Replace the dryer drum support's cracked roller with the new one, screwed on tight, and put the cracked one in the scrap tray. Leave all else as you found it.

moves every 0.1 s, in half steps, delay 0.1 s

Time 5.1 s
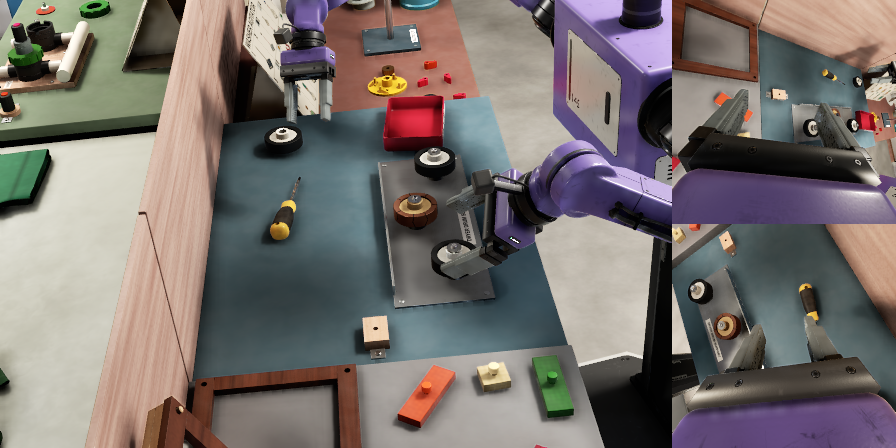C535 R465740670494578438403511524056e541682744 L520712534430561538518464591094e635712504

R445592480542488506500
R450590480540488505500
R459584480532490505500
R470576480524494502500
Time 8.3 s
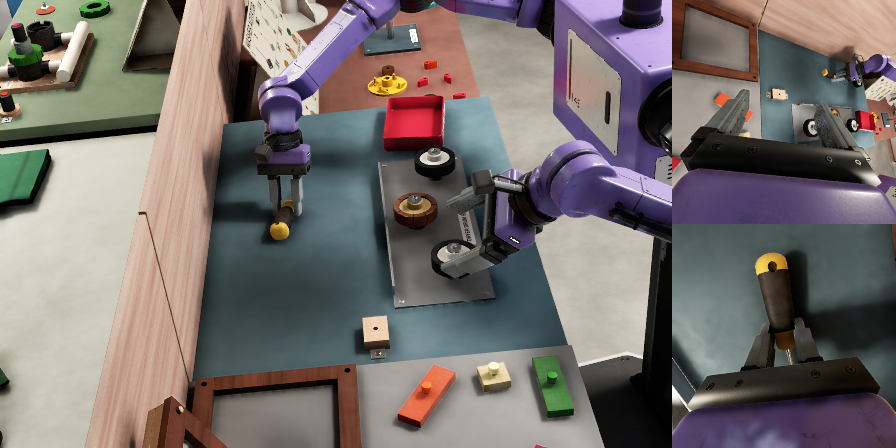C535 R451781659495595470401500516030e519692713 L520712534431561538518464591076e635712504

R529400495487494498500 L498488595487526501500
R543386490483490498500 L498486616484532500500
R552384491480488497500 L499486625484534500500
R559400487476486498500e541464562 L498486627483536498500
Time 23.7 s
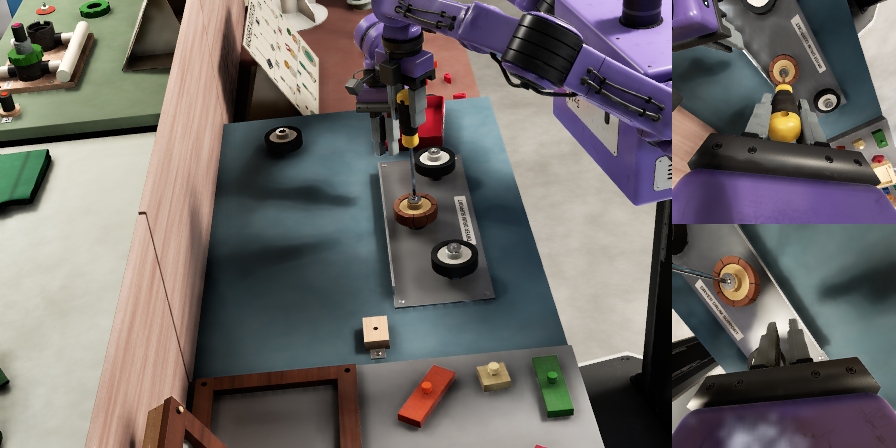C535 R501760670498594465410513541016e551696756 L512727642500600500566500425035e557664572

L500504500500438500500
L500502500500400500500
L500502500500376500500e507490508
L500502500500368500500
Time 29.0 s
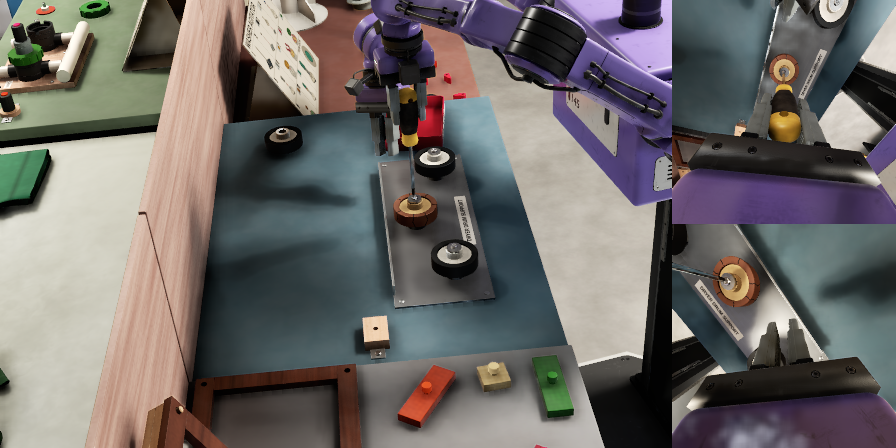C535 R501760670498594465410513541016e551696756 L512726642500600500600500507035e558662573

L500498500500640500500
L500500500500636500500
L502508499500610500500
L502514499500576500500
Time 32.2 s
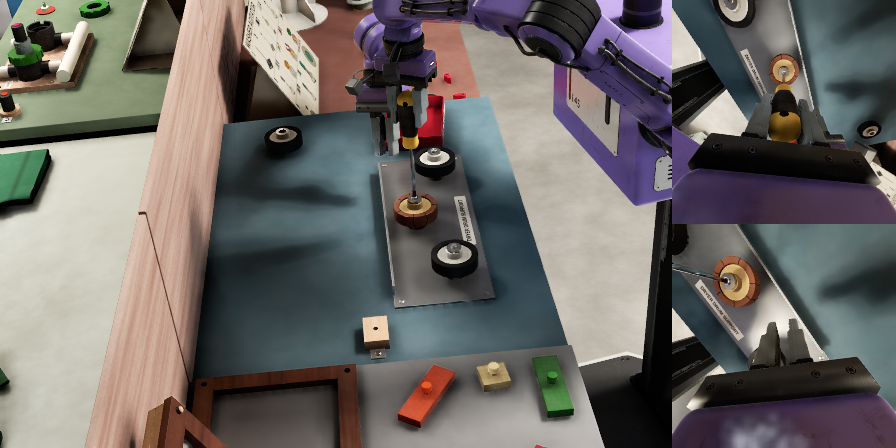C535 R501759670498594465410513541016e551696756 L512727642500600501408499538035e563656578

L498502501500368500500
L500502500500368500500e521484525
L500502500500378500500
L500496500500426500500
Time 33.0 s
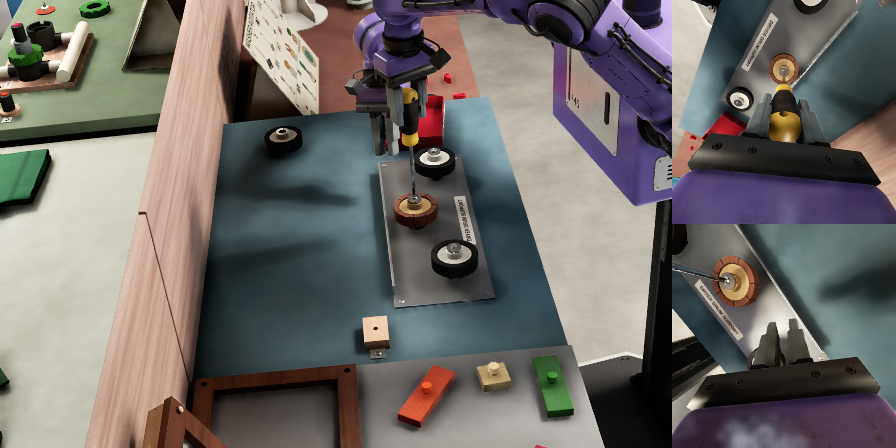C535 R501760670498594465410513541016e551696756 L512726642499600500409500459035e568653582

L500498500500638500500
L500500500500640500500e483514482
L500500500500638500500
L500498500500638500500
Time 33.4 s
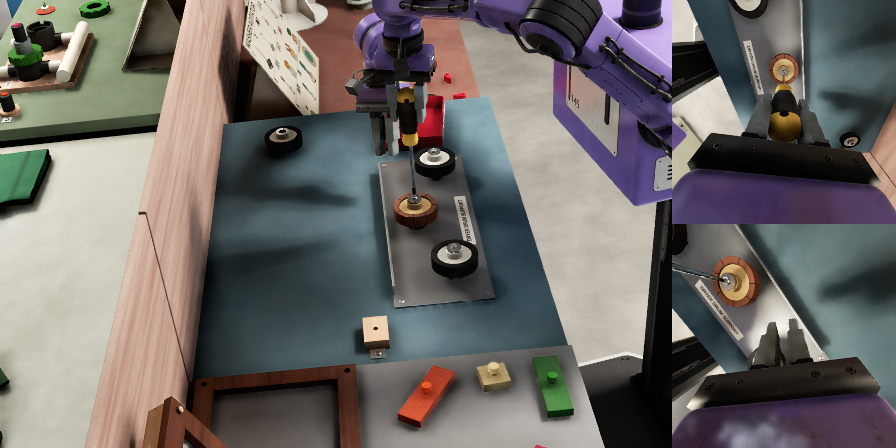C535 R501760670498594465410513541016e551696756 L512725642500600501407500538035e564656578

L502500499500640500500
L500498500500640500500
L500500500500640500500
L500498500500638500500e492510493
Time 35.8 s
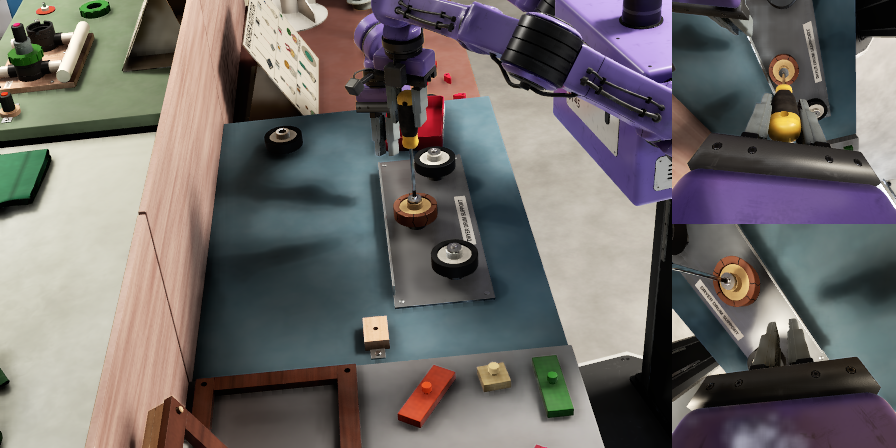C535 R501760670498594465410513541016e551696756 L512727642500600499591500460035e557664572

hold
hold
hold
hold
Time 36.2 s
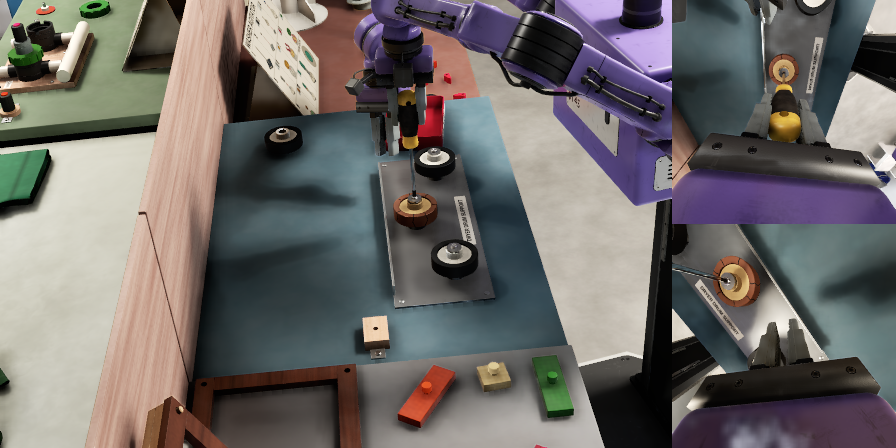C535 R501760670498594465410513541016e551696756 L512727642500600499599500489035e557664573

L500502500500456500500
L500502500500412500500e506492506
L500502500500376500500
L500502500500366500500
L500502500500366500500
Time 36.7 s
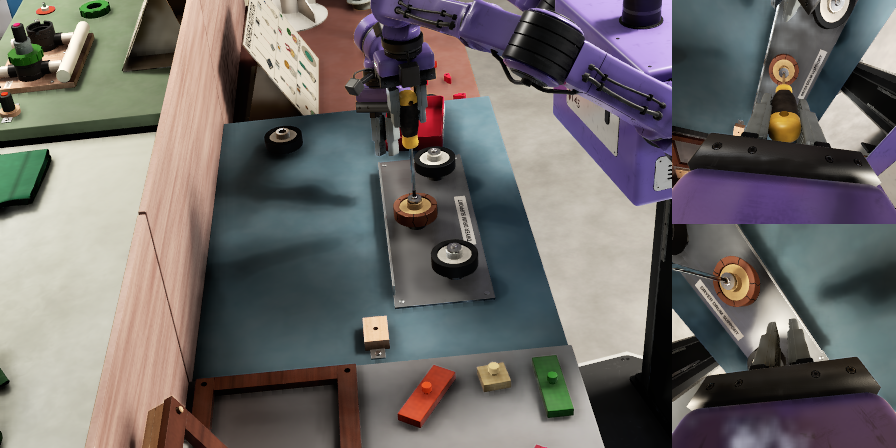C535 R501760670498594465410513541016e551696756 L512727642501600500596500527035e558663573

L500502500500366500500
L500502500500366500500e509488509
L500502500500366500500
L501502502500366500500
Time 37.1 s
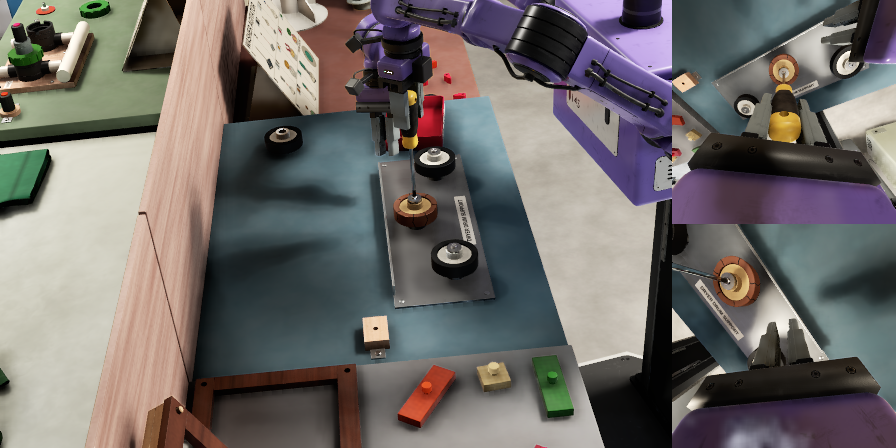C535 R501760670498594465410513541016e551696756 L512727642501600500548500588035e559662574

L501502502500368500500
L501502502500368500500
L500502500500368500500e510486510
L500502500500366500500
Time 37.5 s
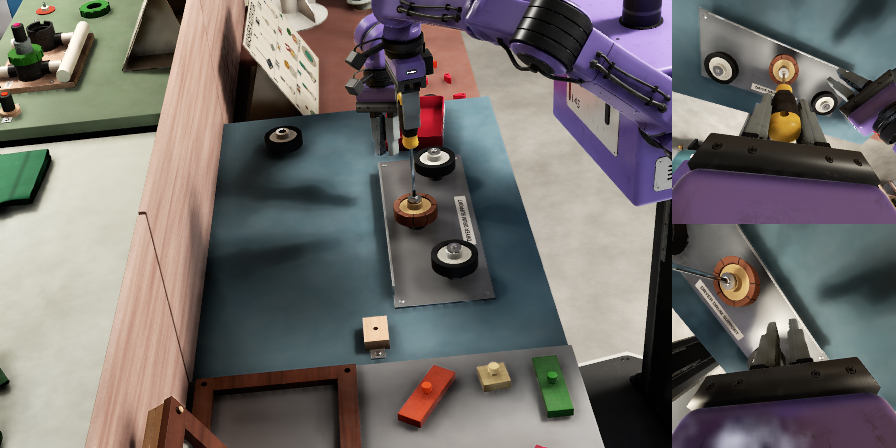C535 R501760670498594465410513541016e551696756 L512727642500600500472500596035e561660575

L500502500500366500500
L500502500500368500500
L500502500500368500500e517484518
L500502500502368499500
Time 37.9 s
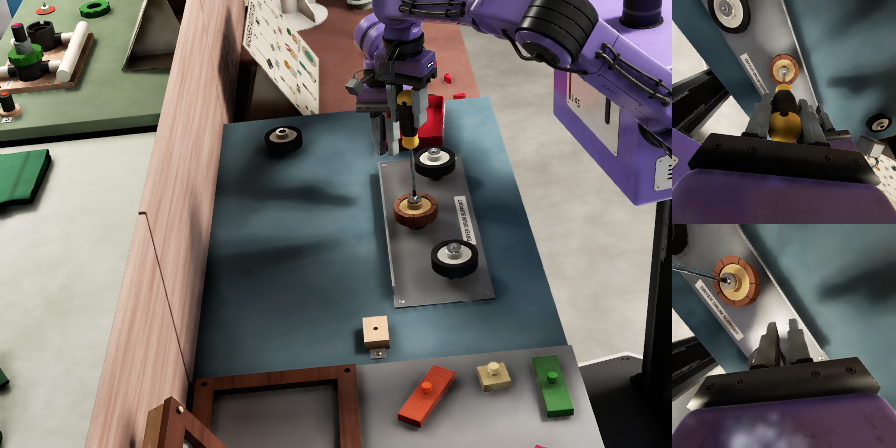C535 R501760670498594465410513541016e551696756 L512727642500600500412500547035e563657577

L500502500500368500500
L500502500500368500500
L498502501500376500500
L498496501500426500500
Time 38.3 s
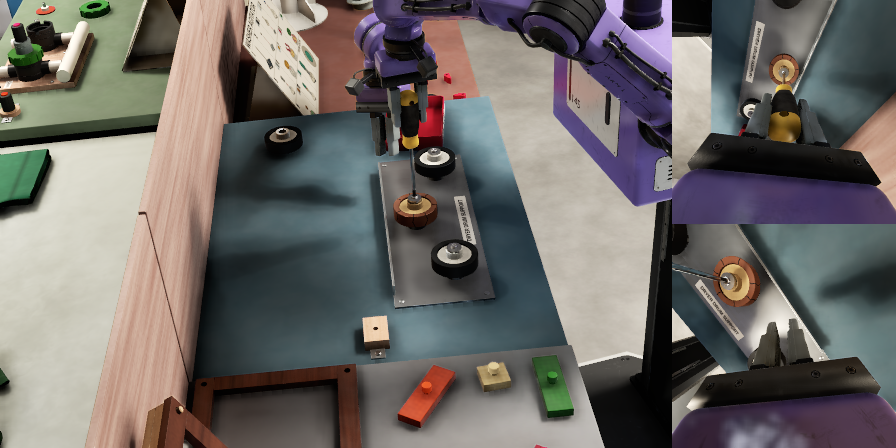C535 R501760670498594465410513541016e551696756 L512727642499600500404500471035e566654580

L500488500500490500500e506492506
L500488500500560500500e498500492
L500490500502604499500e489506485
L502496499500630500500
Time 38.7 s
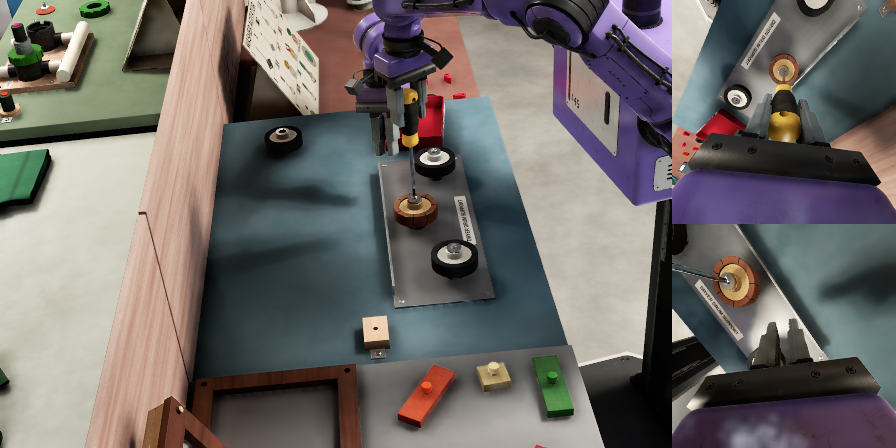C535 R501760670498594465410513541016e551696756 L512725642499600500412500452035e567653581

L500498500500638500500
L500498500500640500500
L500500500500640500500
L500500500500640500500
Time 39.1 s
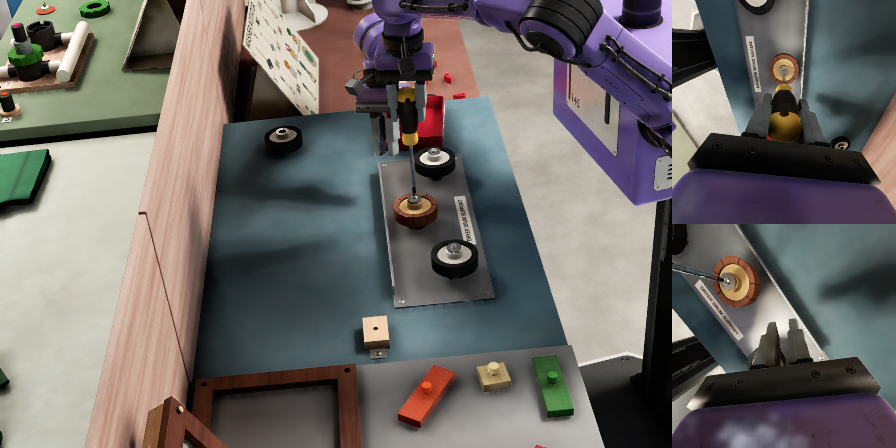C535 R501760670498594465410513541016e551696756 L512725642500600501404500528035e564656578

L500500500500638500500
L502500499500638500500e490514490
L500498500500638500500
L502498499500640500500
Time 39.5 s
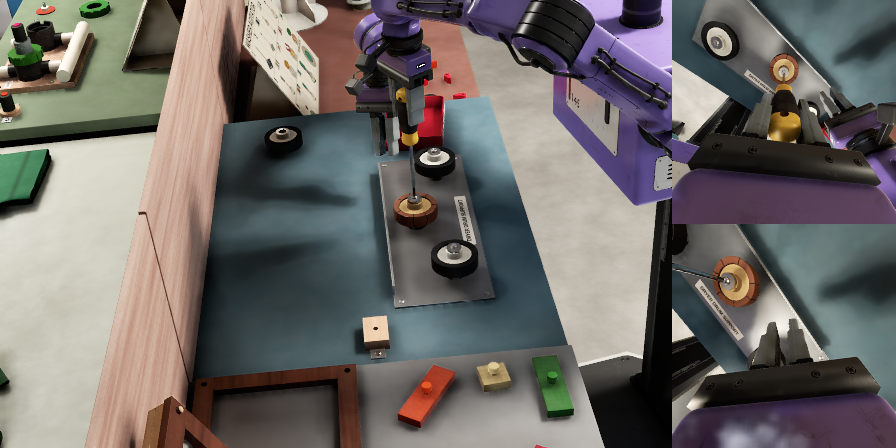C535 R501760670498594465410513541016e551696756 L512725642501600500456500590035e561659576

L500498500500640500500
L500500500500640500500
L500500500502640499500e493508495
L500500500502640499500
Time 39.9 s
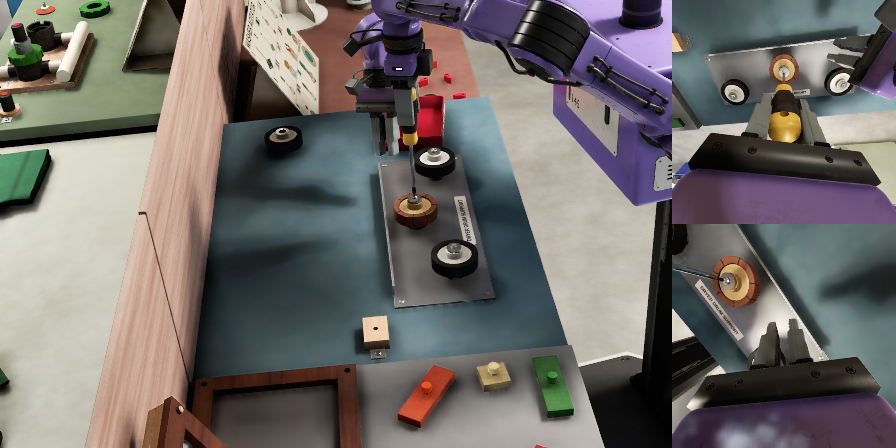C535 R501760670498594465410513541016e551696756 L512725642500600500536500593035e559661574

L502498499500640500500
L502500499500640500500
L501498497500640500500
L499500498500638500500
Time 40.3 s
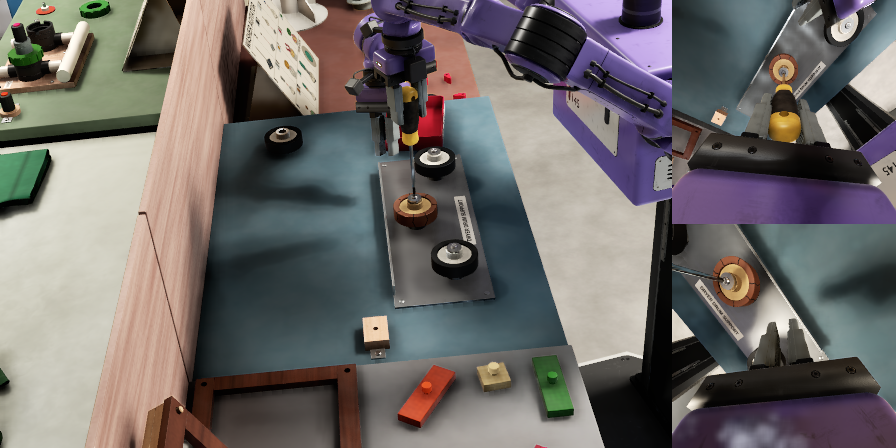C535 R501760670498594465410513541016e551696756 L512725642500600499593500536035e558662573

L500500500500638500500
L501500502500638500500
L500500500500636500500e497502499
L500506500500610500500
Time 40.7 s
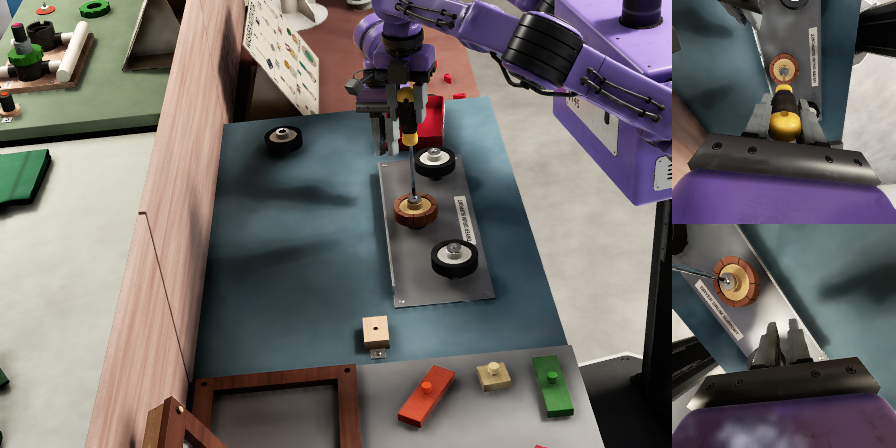C535 R501760670498594465410513541016e551696756 L512725642500600499590500456035e557664572

L500512500500576500500
L502512499500528500500
L500508500500494500500
L500504500500482500500
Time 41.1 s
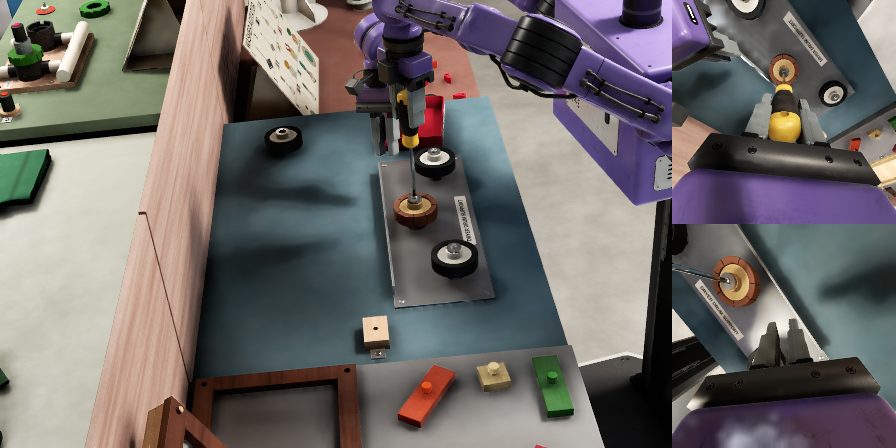C535 R501760670498594465410513541016e551696756 L512727642500600499556500417035e556665572

hold
hold
hold
L500504500500454500500
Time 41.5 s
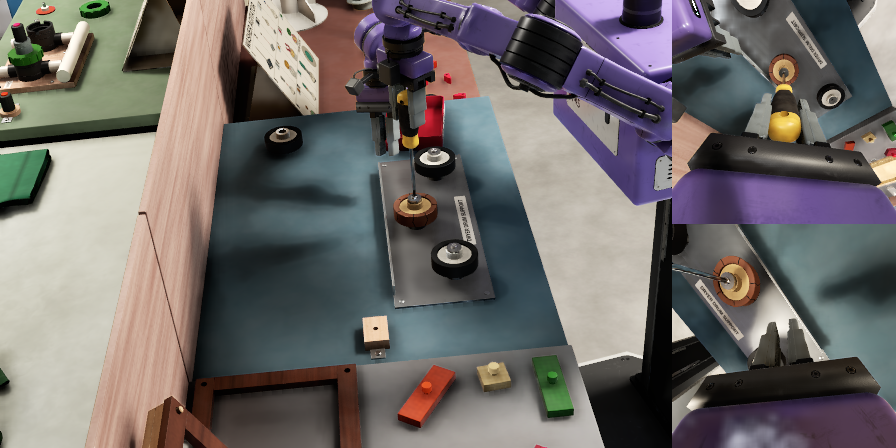C535 R501760670498594465410513541016e551696756 L512727642500600499562500421035e556665572

L500502500500410500500
L500502500500376500500
L500502500500368500500
L500502500500366500500e506492503
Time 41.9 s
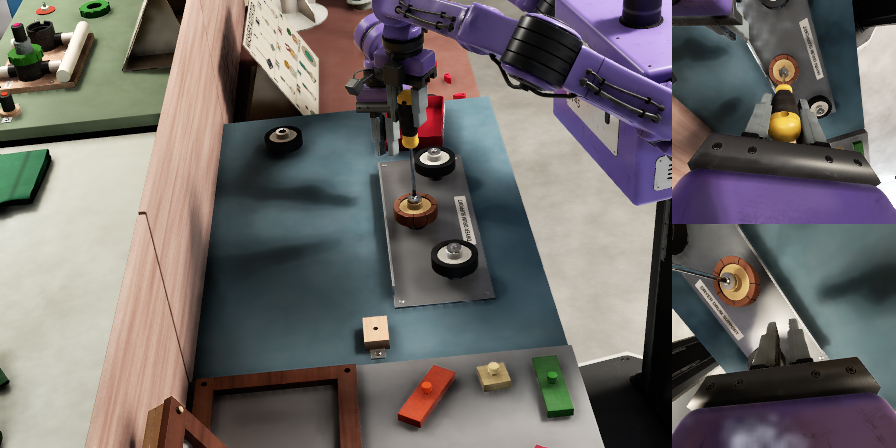C535 R501760670498594465410513541016e551696756 L512727642500600499587500451035e557665572

L500502500500366500500
L500502500500366500500
L500502500500366500500
L500502500500364500500
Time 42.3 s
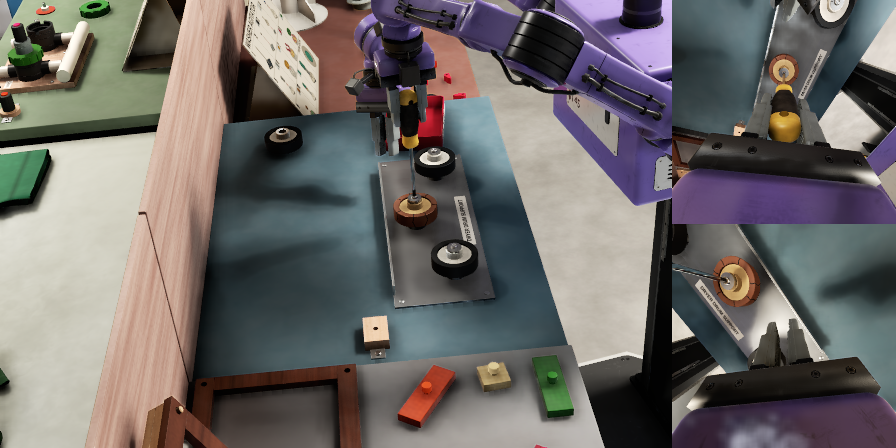C535 R501760670498594465410513541016e551696756 L512727642500600500596500527035e557663573

L500502500500364500500e510488506
L500502500500364500500
L500502500500366500500
L501502502500366500500
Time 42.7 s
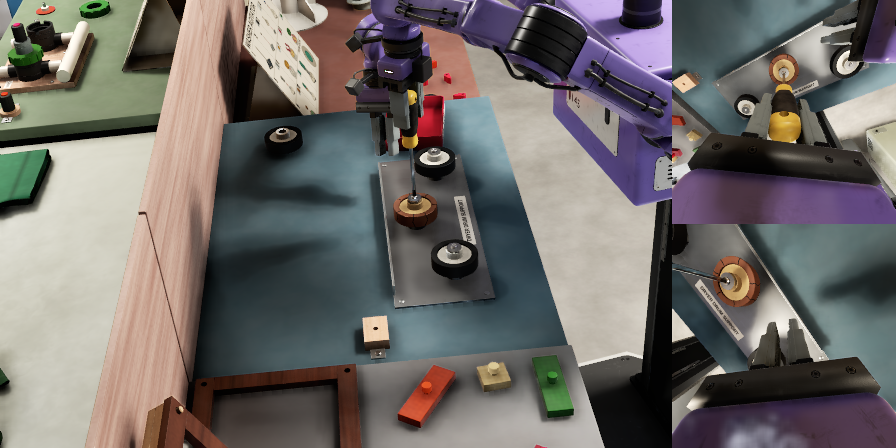C535 R501760670498594465410513541016e551696756 L512727642501600500549500587035e559662574

L500502500500366500500
L500502500500366500500
L500502500500366500500e513484511
L500502500500368500500
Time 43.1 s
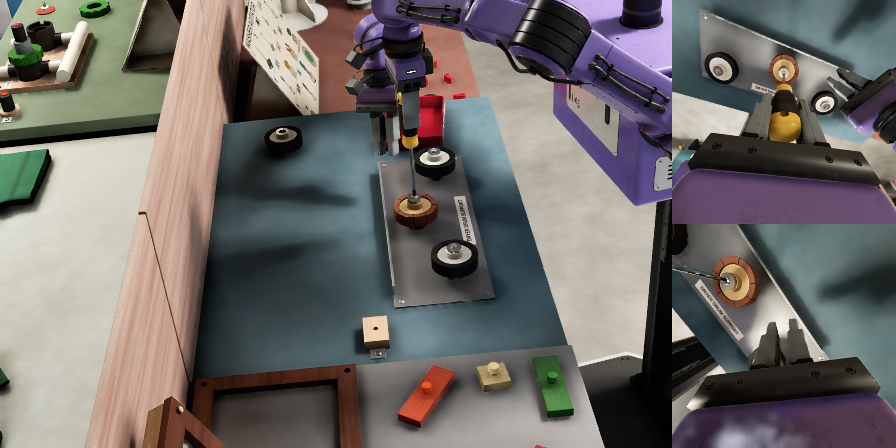C535 R501760670498594465410513541016e551696756 L512726642500600501472500596035e560660575

L500502500500368500500
L501502502500368500500
L500502500500368500500
L500502500500368500500e515484519
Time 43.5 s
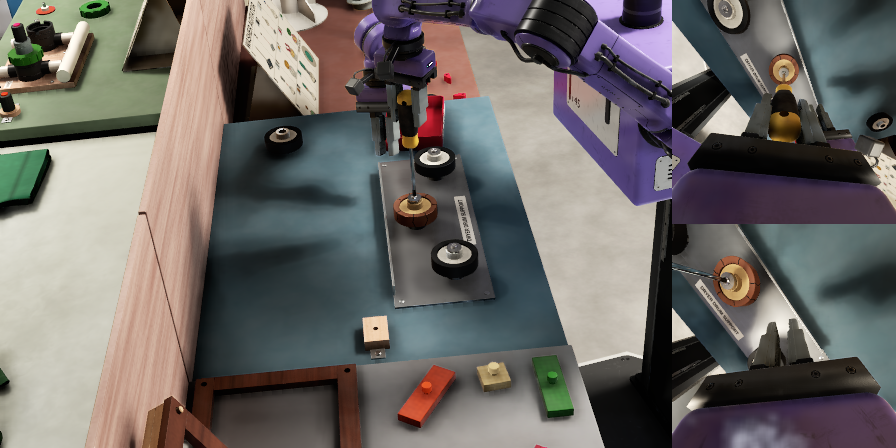C535 R501760670498594465410513541016e551696756 L512726642500600501412499548035e562657576

L500502500500368500500
L500502500500368500500
L500502500500374500500
L500502500500410500500
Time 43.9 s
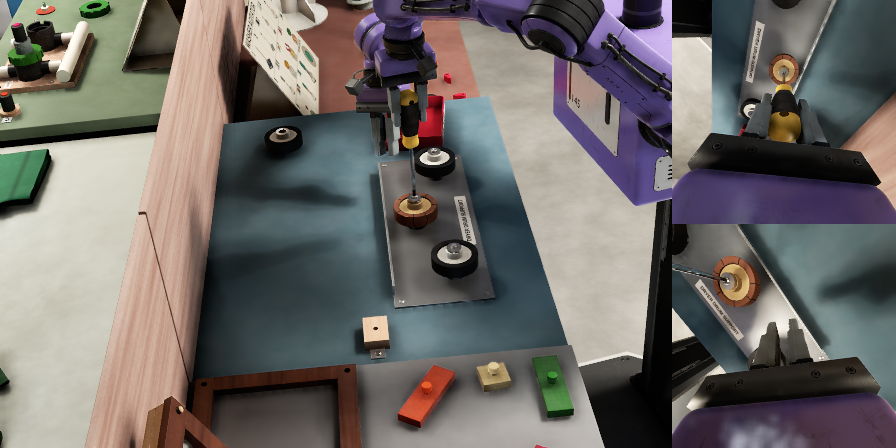C535 R501760670498594465410513541016e551696756 L512726642499600500404499472035e565654579

hold
hold
hold
hold
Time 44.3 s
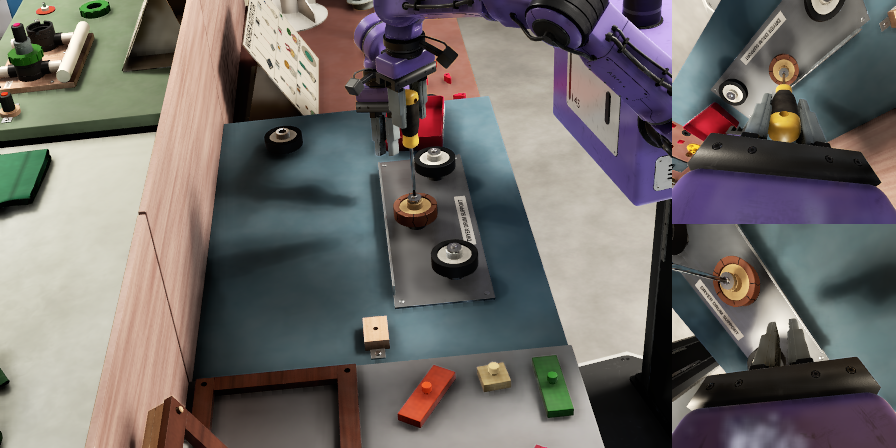C535 R501760670498594465410513541016e551696756 L512726642499600500422499437035e567653581

L500502500500490500500
L500502500500486500500
L500496500500500500500
L499488498500526500500
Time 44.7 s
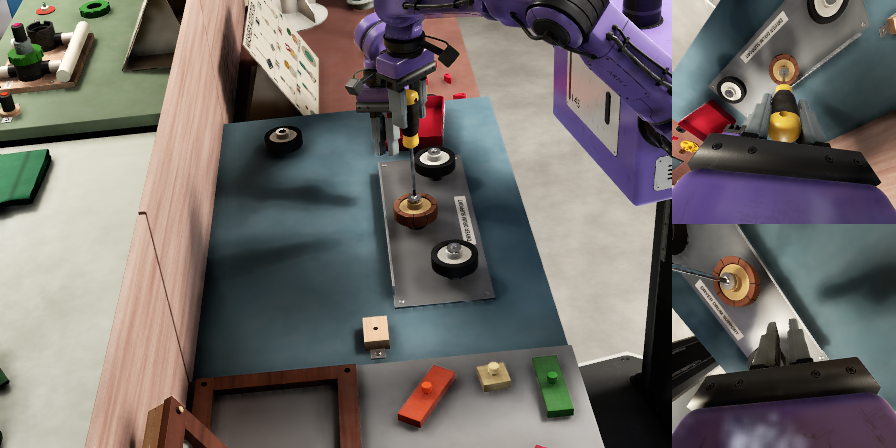C535 R501760670498594465410513541016e551696756 L512726642499600500426499433035e567653581

L499488498500564500500
L499490498500594500500e491506489
L500498500500612500500
L501498502500618500500
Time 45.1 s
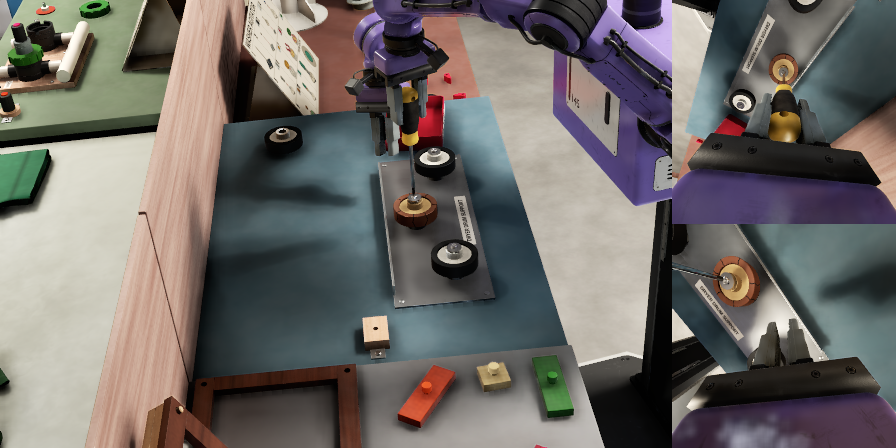C535 R501760670498594465410513541016e551696756 L512725642499600500406499465035e566654580

L500498500500618500500
L500498500500620500500
L500500500500620500500
L500502500500616500500
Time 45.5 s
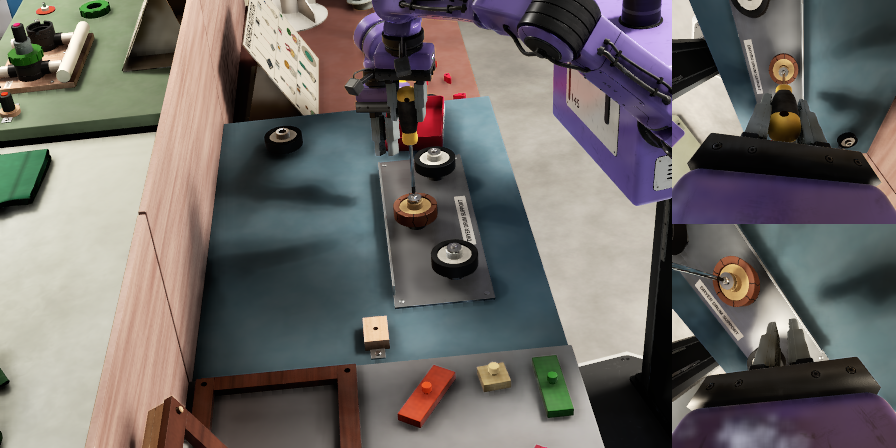C535 R501760670498594465410513541016e551696756 L512725642500600501406499535035e563656577

L500508500500596500500
L502512499500568500500
L502512499500526500500
L500506500500486500500e503496505
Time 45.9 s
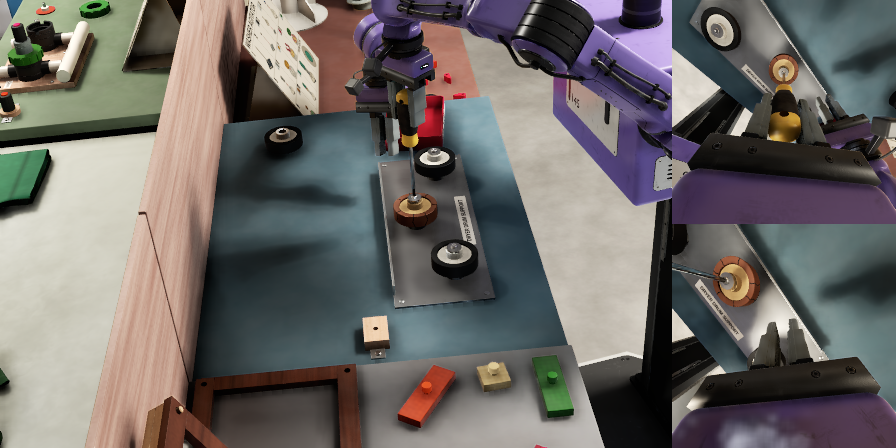C535 R501760670498594465410513541016e551696756 L512726642500600501437500578035e561659575

L500502500500438500500
L500502500500400500500
L500502500500376500500
L500502500500366500500
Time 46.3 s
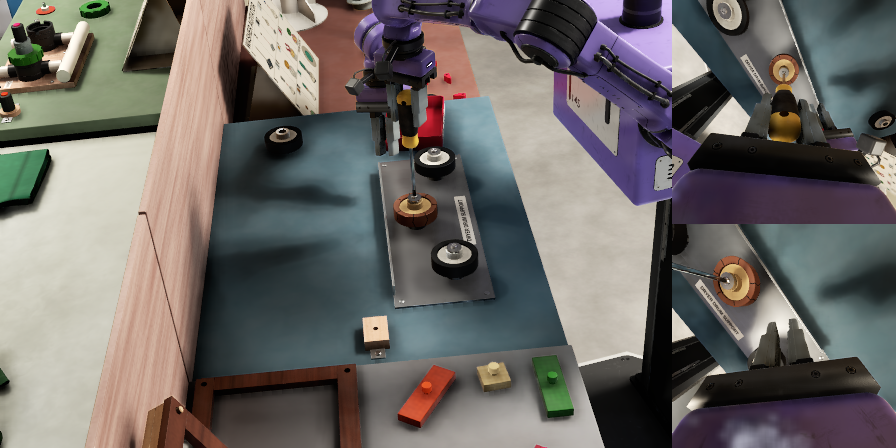C535 R501760670498594465410513541016e551696756 L512726642500600501413500550035e562658576

L500502500500364500500e518484520
L500502500500364500500
L500502500500366500500
L500502500500374500500
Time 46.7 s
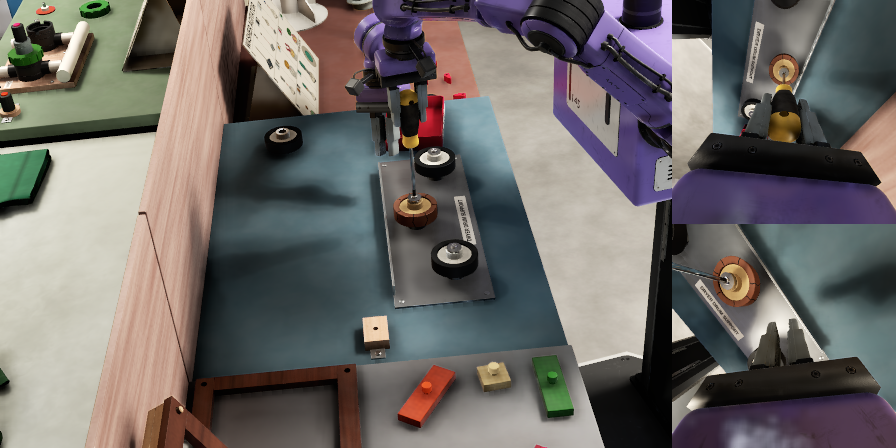C535 R501760670498594465410513541016e551696756 L512726642499600501404500473035e565655579

L498502501500412500500
L498502501500454500500
hold
hold
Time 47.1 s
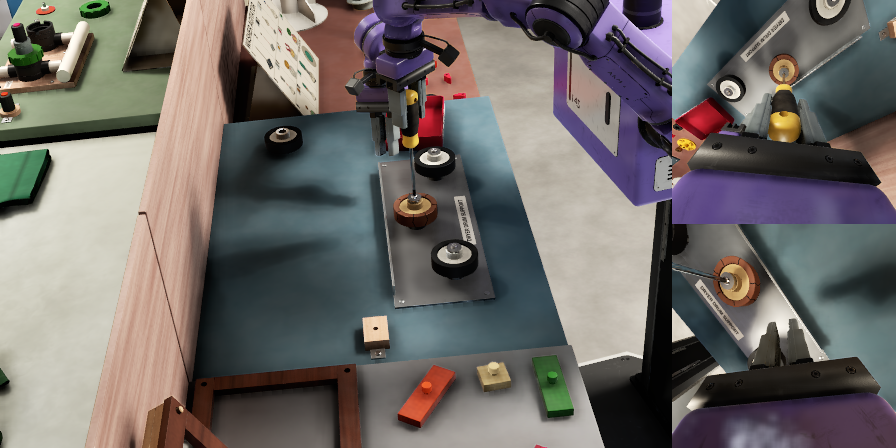C535 R501760670498594465410513541016e551696756 L512726642499600500428500431035e567653581

hold
L500502500500500500500
hold
L500496500500514500500
L500488500500534500500
L500488500500568500500
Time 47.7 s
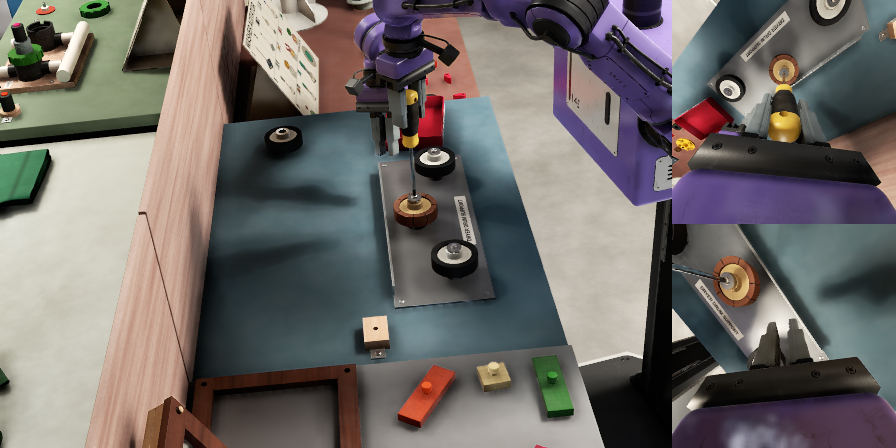C535 R501760670498594465410513541016e551696756 L512726642499600500426500433035e567653581

L500490500500594500500
L502498499500612500500e487510485
L500498500500618500500
L500498500500620500500
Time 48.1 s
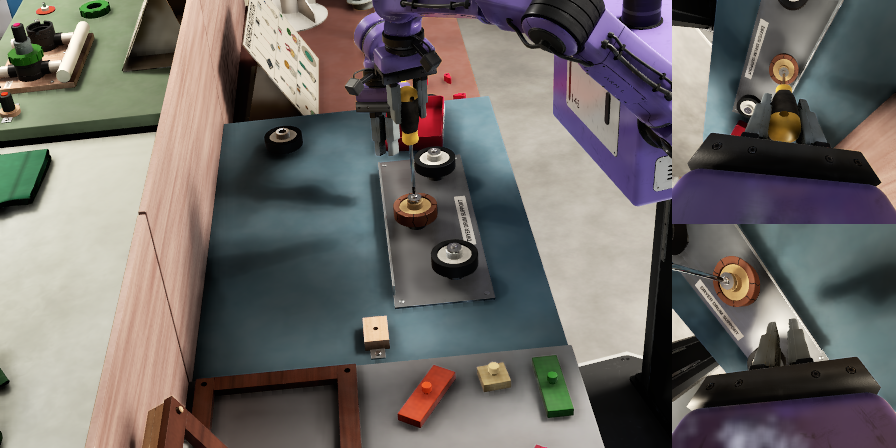C535 R501760670498594465410513541016e551696756 L512725642500600500402500481035e565655579

L500498500500620500500
L500500500500620500500
L502502499500614500500
L502506499500596500500
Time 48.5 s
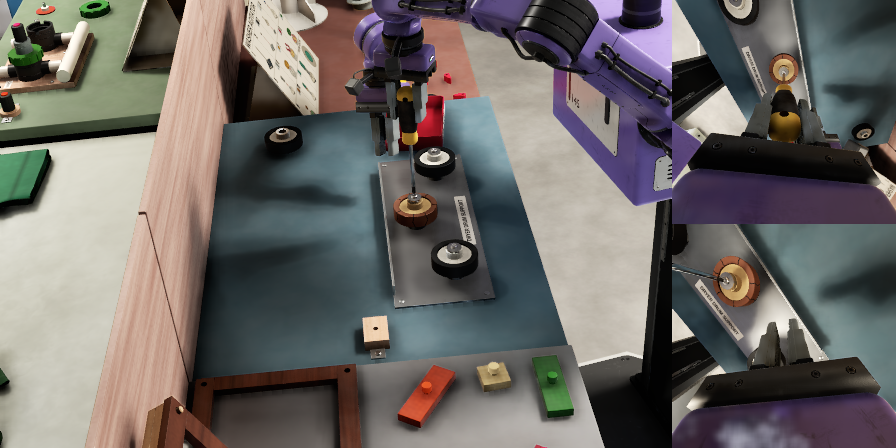C535 R501760670498594465410513541016e551696756 L512725642500600500413500550035e563657577

L500512500500568500500
L500512500500526500500e498502501
L500508500500486500500
L500502500500438500500
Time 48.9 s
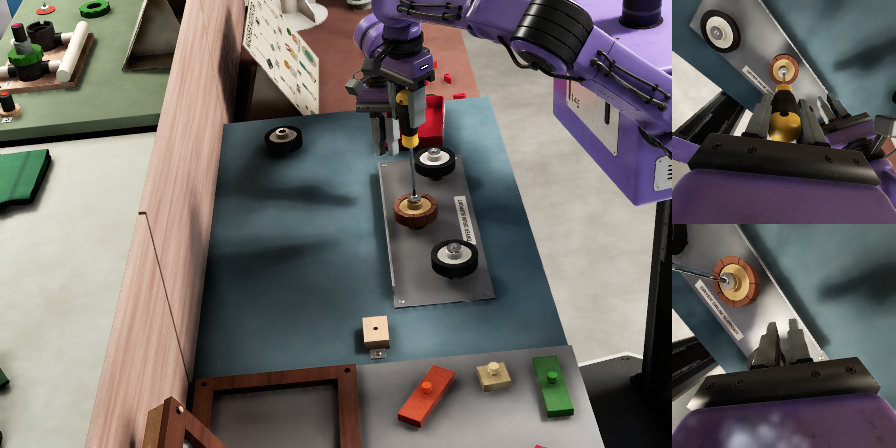C535 R501760670498594465410513541016e551696756 L512726642500600500436500577035e561659575

L500502500500400500500
L500502500500376500500
L500502500500366500500
L500502500500366500500e517482518
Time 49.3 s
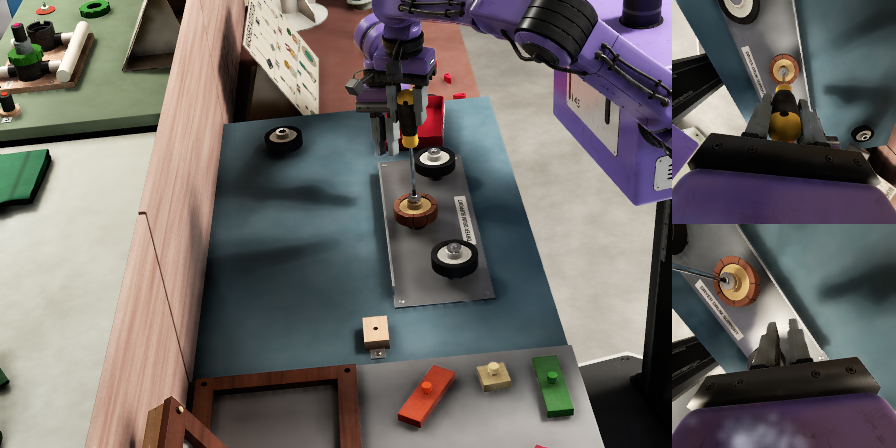C535 R501760670498594465410513541016e551696756 L512726642500600500405500531035e562657577

L500502500500366500500
L500502500500366500500
L500502500500374500500
L500502500500410500500
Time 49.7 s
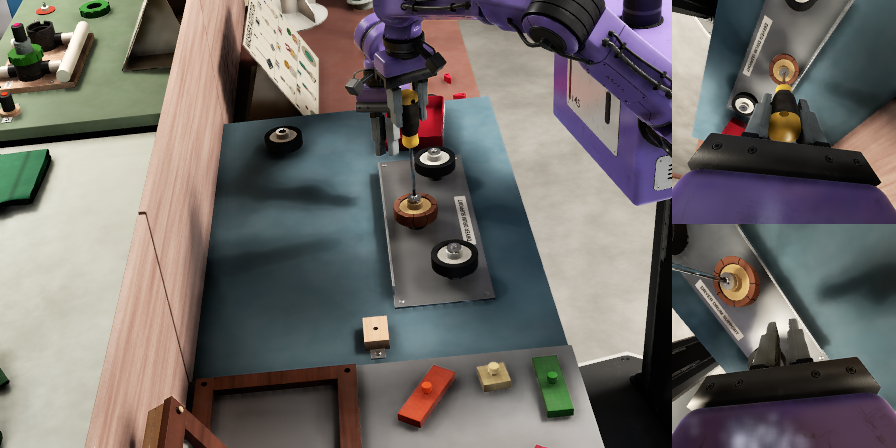C535 R501760670498594465410513541016e551696756 L512726642499600500411500454035e565654580

L500502500500452500500
hold
hold
hold
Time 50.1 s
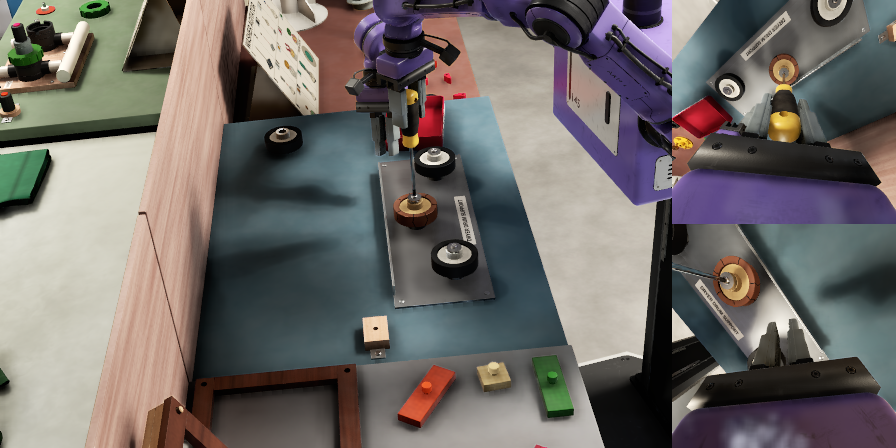C535 R501760670498594465410513541016e551696756 L512726642499600500429500429035e567653581

L500496500500518500500
L500488500500538500500
L500488500500576500500
L500490500500608500500
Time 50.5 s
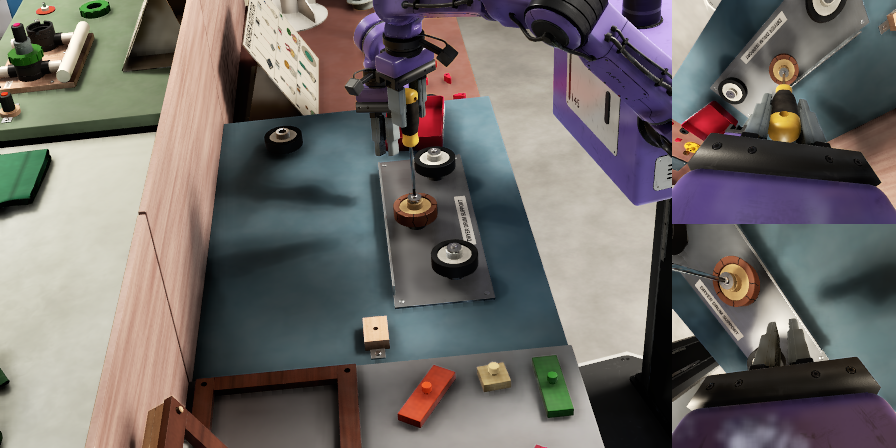C535 R501760670498594465410513541016e551696756 L512725642499600500421500439035e566653581

L500496500500630500500e484514484
L499498498500638500500
L500500500500640500500
L502500499500640500500
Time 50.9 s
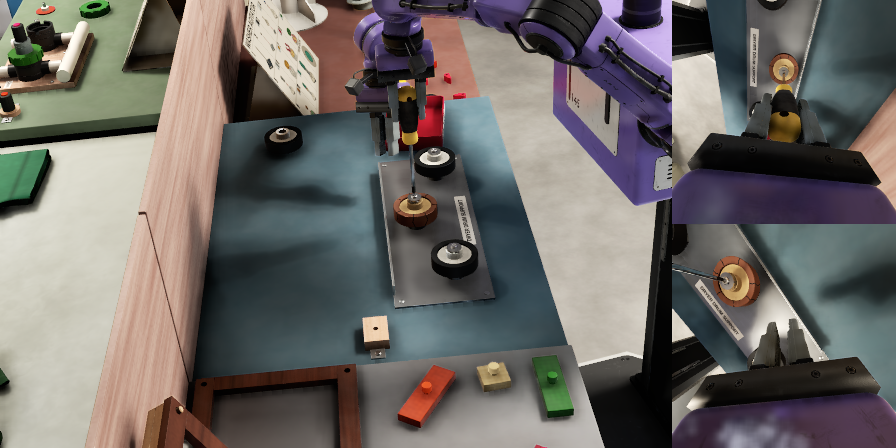C535 R501760670498594465410513541016e551696756 L512725642500600500400500509035e564655578

L500500500500640500500
L500498500500638500500e490512490
L500498500500638500500
L502498499500640500500
